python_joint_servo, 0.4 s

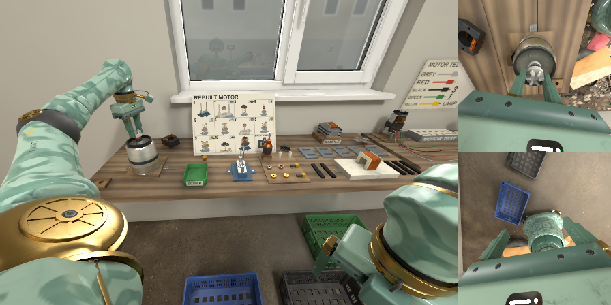R joints 127 11 -100 111 -101 93 -111, 410 13 123, 1 0 -100, 0 -100 0, 110. L joints 75 97 -41 55 133 -137 -42, 297 762 176, -2 0 -100, -78 -63 1, 33. Torso joints 182. Base. Head 50 32. Camera 196 70 455, 55 65 -53, 77 -64 0
right.servo_j([2.218, 0.189, -1.743, 1.939, -1.760, 1.620, -1.941])
right.gripper.move(0.110)
left.servo_j([1.311, 1.693, -0.722, 0.956, 2.325, -2.389, -0.727])
left.gripper.move(0.033)
torso.move(0.182)
base.move(0.000, 0.000, 0.000)
head.move(0.873, 0.558)

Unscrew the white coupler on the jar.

right.servo_j([2.217, 0.188, -1.744, 1.934, -1.759, 1.620, -1.945])
left.servo_j([1.133, 1.705, -0.596, 0.942, 2.347, -2.341, 0.176])
left.gripper.move(0.000)
